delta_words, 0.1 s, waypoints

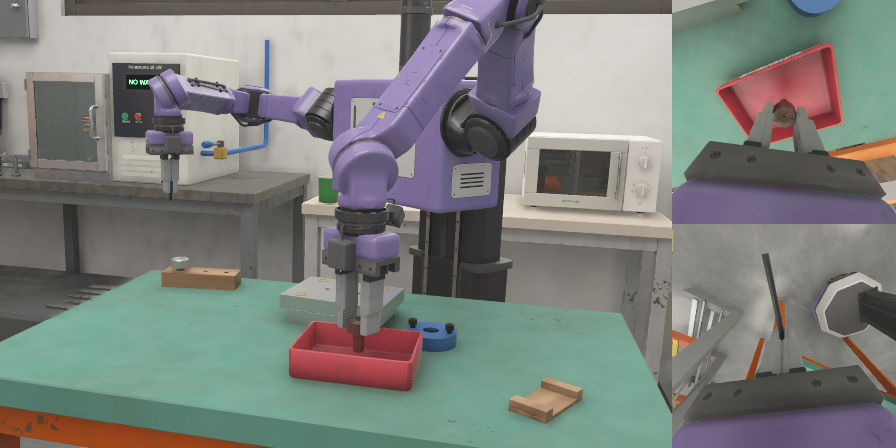R -361 209 1519, 0 100 0, 91 0 42, 5. L 37 294 880, 0 100 0, 71 0 -70, 30. Base. Camera 360, 0 18 98, 100 -2 0

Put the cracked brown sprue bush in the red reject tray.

R away 1 tipaway 0 close 5 L down 1 tipaway 0 close 10 B500500500
